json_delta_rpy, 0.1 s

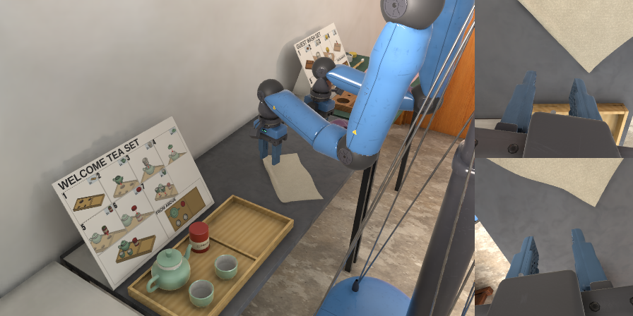R 390 -146 130, 1 2 -100, 98 -20 1, 40. L 436 87 128, -1 -5 -100, -98 20 0, 40. Base. Camera -122 1116 863, 47 -70 -54, -83 -55 1

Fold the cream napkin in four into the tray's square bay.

{"right": {"position": {"x": -5.9, "y": 6.1, "z": -0.9}, "rotation": {"roll": 0.5, "pitch": 0.0, "yaw": -3.8}}, "left": {"position": {"x": 6.4, "y": -5.7, "z": -0.5}, "rotation": {"roll": -0.6, "pitch": 0.1, "yaw": -3.8}}}
